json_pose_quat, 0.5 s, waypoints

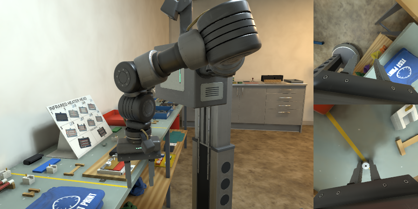R 8 -548 17, 0 0 -100, -88 -47 0, 21. L 443 356 146, 0 0 -100, 94 -34 0, 48. Base. Camera 641 867 461, -44 -88 -18, -89 45 -2
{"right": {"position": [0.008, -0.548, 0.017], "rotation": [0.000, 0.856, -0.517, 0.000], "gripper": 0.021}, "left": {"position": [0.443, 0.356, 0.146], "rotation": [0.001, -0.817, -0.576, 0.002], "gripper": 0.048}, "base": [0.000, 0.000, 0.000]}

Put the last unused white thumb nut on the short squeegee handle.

{"right": {"position": [0.021, -0.545, 0.089], "rotation": [0.000, 0.881, -0.473, 0.000], "gripper": 0.012}}
